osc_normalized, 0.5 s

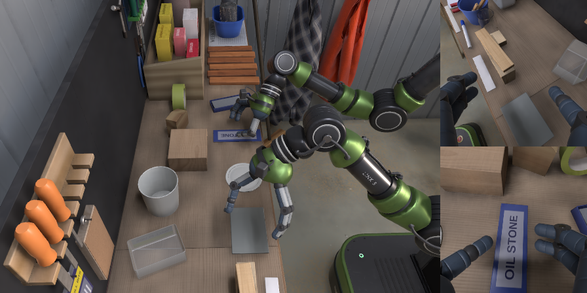R 685 -281 41, 64 0 -77, 14 -98 11, 53, tips 0 -35 133, 12 34 134, -12 34 134. L 673 121 156, 33 59 -74, 82 -57 -9, 100, tips 0 59 145, 12 -58 147, -12 -58 147. Camera 747 500 779, -1 -69 -73, -100 2 -1

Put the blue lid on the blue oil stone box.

[0.003, 0.000, -0.048, 0.000, 0.000, 0.000, 0.16, 0.000, 0.000, 0.000, 0.000, 0.000, 0.000, 0.000, 0.000, 0.000, 0.000, 0.000, 0.000, 0.000, 0.000, 0.000, -0.59, 0.000, 0.000, 0.000, 0.000, 0.000, 0.000, 0.000, 0.000, 0.000]
